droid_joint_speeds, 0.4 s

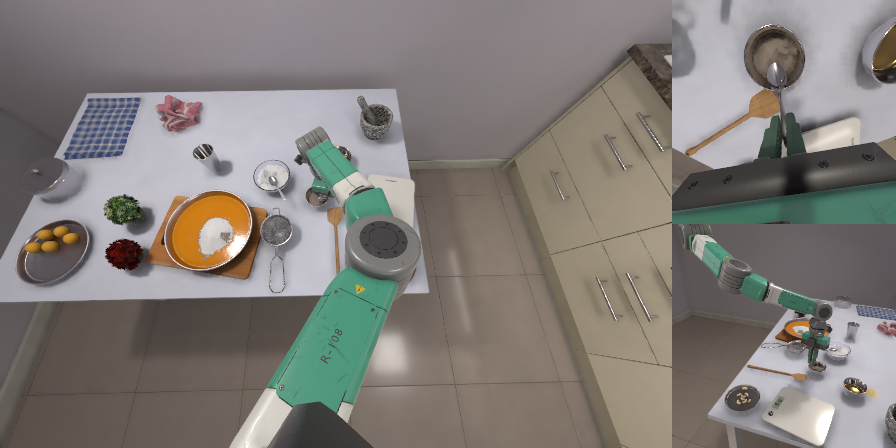R joints 2 74 -104 62 72 -76 137, 537 265 103, 10 -15 -98, 94 34 4, 8. Torso joints 240. Camera 245 33 768, 29 22 -93, 60 -80 0

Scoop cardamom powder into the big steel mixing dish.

[0.14, -0.11, 0.08, 0.02, 0.04, 0.21, -0.14, 0.95, 0.000]
